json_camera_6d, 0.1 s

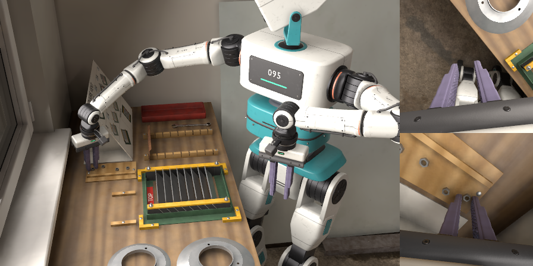R -414 127 1941, -10 75 65, -83 30 -47, 19. L 233 173 1477, 1 85 53, -90 -22 37, 31. Base. Camera 1135, -1 -85 -52
{"right": {"position": [-0.414, 0.127, 1.941], "rotation": [0.547, 0.592, -0.592, -0.831, 0.297, -0.470], "gripper": 0.019}, "left": {"position": [0.233, 0.173, 1.477], "rotation": [-0.434, 0.476, -0.765, -0.901, -0.221, 0.373], "gripper": 0.031}, "base": [0.000, 0.000, 0.000]}

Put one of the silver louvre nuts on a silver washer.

{"right": {"position": [-0.414, 0.127, 1.940], "rotation": [0.547, 0.592, -0.592, -0.831, 0.296, -0.471], "gripper": 0.000}, "left": {"position": [0.233, 0.173, 1.477], "rotation": [-0.434, 0.476, -0.765, -0.901, -0.221, 0.373], "gripper": 0.031}, "base": [0.000, 0.000, 0.000]}
